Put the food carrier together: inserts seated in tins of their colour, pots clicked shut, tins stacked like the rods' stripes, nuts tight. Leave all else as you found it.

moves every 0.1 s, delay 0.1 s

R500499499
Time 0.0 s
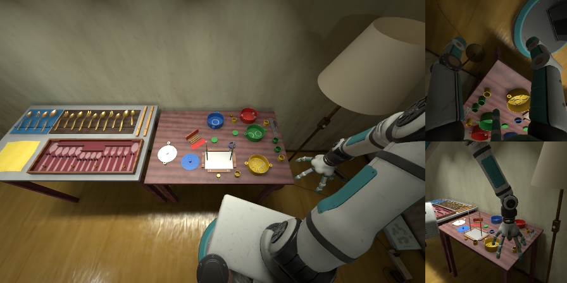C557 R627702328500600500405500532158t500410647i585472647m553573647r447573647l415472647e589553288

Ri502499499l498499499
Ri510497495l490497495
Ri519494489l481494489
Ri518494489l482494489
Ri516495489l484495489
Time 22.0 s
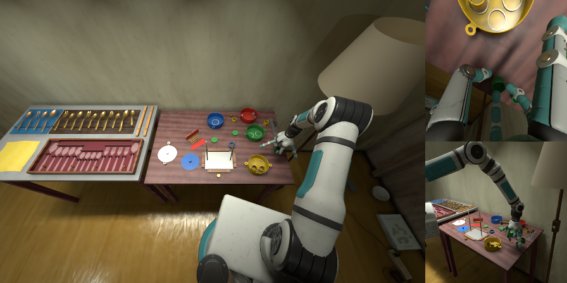C557 R605726383490599497531506595039t500473647i611464631m516522647r484522647l388463629e584590322

R511512510
R503510502
R500506499
hold
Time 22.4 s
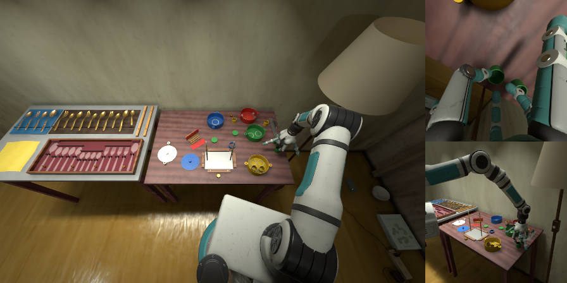C557 R609731387490599497532506595039t500473647i611464631m516522647r484522647l388463629e586596323

R500499499
hold
hold
R500502499t500499500m501501500
R500505499t500495500m503504500r497503500
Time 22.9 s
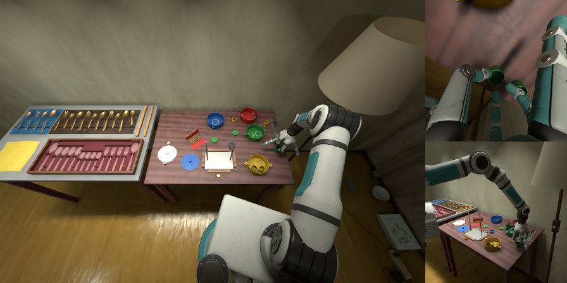C557 R609732387491600497532506595039t500473647i611464631m516522647r484522647l388463629e586596324

R500509500t500494500m503505500r497504500
R500511500
R500509499m501502500
R500506499
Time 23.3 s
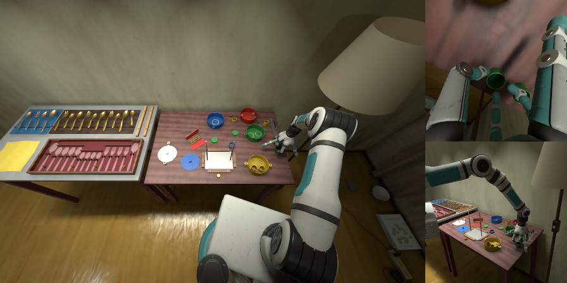C557 R609736387491600497532506595049t500467647i611464631m519526647r481526647l388463629e586600324

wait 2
R501499499
hold
Rt500503500m499499500r502498500
Rt500506500m497496500r504495500
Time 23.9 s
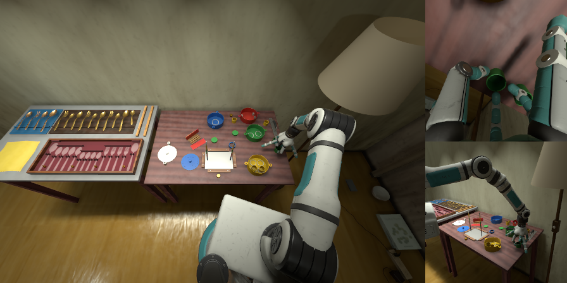C557 R609737387491600497532506595049t500467647i611464631m519526647r481526647l388463629e586601325

R500500499
Rt500506500m497496500r504495500
Rt500506500m497496500r504495500
Rt500506500m497496500r504495500
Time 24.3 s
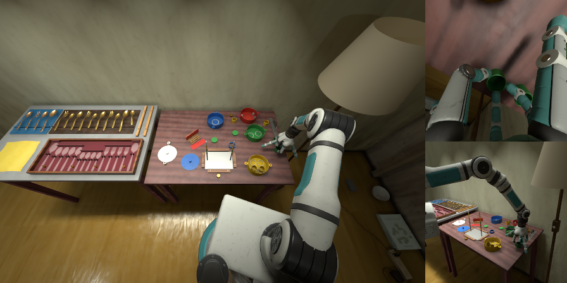C557 R609737387491600497532506595037t500474647i611464631m516522647r485521647l388463629e586601325

Rt500502499m499499499r501498499
Rt500505497i500500499m498497498r503495497l502501502
Rt500507496i497501503m497495497r504494496l506502505
Ri495502504r504495497
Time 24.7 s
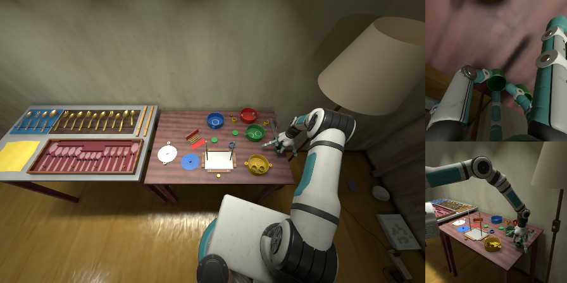C557 R609737387491600497532506595035t500475647i609464633m516522647r486520647l389464631e586601325

R500498499t500506497i495502504m497496498l506502505
R500494499l506502505
R499489500i494502504l506502505
R494483504i494502504l506502504
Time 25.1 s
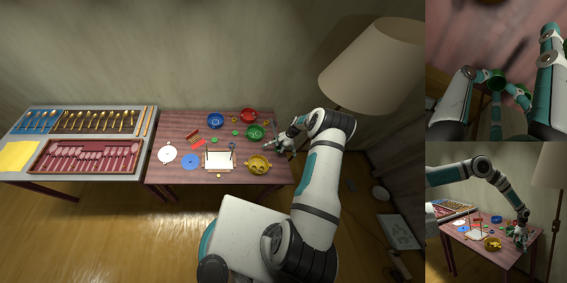C557 R609735388491600497532506595035t500475647i603466637m516521647r486520647l397466637e586599324

R487478509500500501500i494502504l506502504
R477477516500501501500i494502503l506502504
R470478522500501501500i495501503l506502504
R465480526499501502500
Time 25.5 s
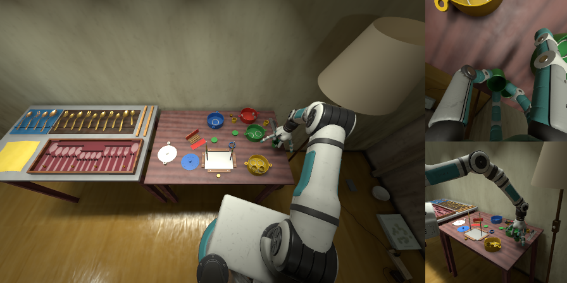C557 R600726395490599497532506594035t500475647i596469642m516521647r486520647l404468642e580595325

R463482528i497501501
R462487528500501502500
R462491528500501502500
R463495528500501502500
